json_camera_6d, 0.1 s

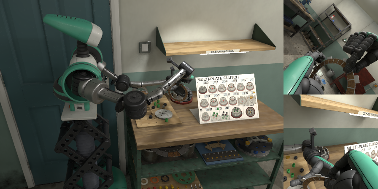R 214 -63 1278, -25 63 73, 56 -52 64, 0, tips 15 41 124, 16 54 126, 6 45 63, -10 43 56, -22 42 51. L 206 -12 1298, -43 37 -82, -90 -19 39, 96, tips 15 34 109, 21 -127 109, 4 -127 111, -13 -128 107, -30 -123 86. Base. Camera 801, 0 -90 -44
{"right": {"position": [0.214, -0.063, 1.278], "rotation": [-0.786, -0.575, 0.226, 0.564, -0.518, 0.643], "gripper": 0.000, "thumb": [0.015, 0.041, 0.124], "index": [0.016, 0.054, 0.126], "middle": [0.006, 0.045, 0.063], "ring": [-0.010, 0.043, 0.056], "little": [-0.022, 0.042, 0.051]}, "left": {"position": [0.206, -0.012, 1.298], "rotation": [0.010, -0.910, -0.415, -0.904, -0.185, 0.385], "gripper": 0.096, "thumb": [0.015, 0.034, 0.109], "index": [0.021, -0.127, 0.109], "middle": [0.004, -0.127, 0.111], "ring": [-0.013, -0.128, 0.107], "little": [-0.030, -0.123, 0.086]}, "base": [0.000, 0.000, 0.000]}

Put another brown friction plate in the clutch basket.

{"right": {"position": [0.214, -0.063, 1.278], "rotation": [-0.786, -0.575, 0.226, 0.564, -0.518, 0.643], "gripper": 0.000, "thumb": [0.018, 0.053, 0.120], "index": [0.018, 0.043, 0.121], "middle": [0.006, 0.045, 0.063], "ring": [-0.010, 0.043, 0.056], "little": [-0.021, 0.042, 0.051]}, "left": {"position": [0.203, -0.008, 1.294], "rotation": [0.009, -0.912, -0.411, -0.904, -0.183, 0.386], "gripper": 0.096, "thumb": [0.015, 0.034, 0.109], "index": [0.021, -0.127, 0.109], "middle": [0.004, -0.127, 0.111], "ring": [-0.013, -0.128, 0.107], "little": [-0.030, -0.123, 0.086]}, "base": [0.000, 0.000, 0.000]}
